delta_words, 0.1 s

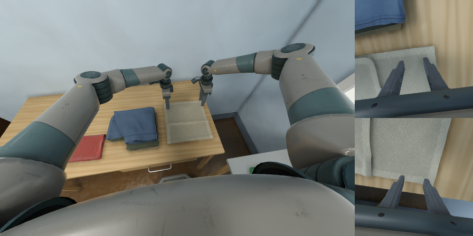R 178 665 564, 1 100 -8, -13 8 99, 46. L -70 664 534, 1 100 -8, -13 8 99, 46. Base. Head -9 57. Camera 1523, 0 84 54, 100 0 0

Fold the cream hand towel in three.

R left 3 down 2 away 37 tipaway 2 L left 7 down 2 away 34 tipaway 2 B500500500
